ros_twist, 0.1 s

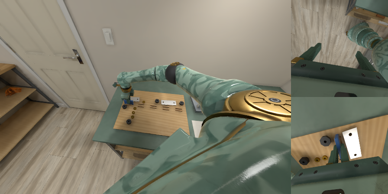R 535 -221 904, 0 1 -100, 70 -71 0, 9. L 344 290 1196, 0 0 -100, -70 -72 0, 110. Base. Head -37 49. Camera 100 -47 1465, 53 -40 -75, -60 -80 0

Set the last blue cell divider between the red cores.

right_twist: {linear: {x: 0.003, y: 0.000, z: 0.202}, angular: {x: 0.00, y: 0.00, z: 0.00}}
right_gripper: {position: 0.000}
left_twist: {linear: {x: 0.000, y: 0.000, z: 0.000}, angular: {x: 0.00, y: 0.00, z: 0.00}}
left_gripper: {position: 0.110}
cmd_vel: {linear: {x: 0.000, y: 0.000}, angular: {z: 0.00}}
head: {pan: 0.00, tilt: 0.00}
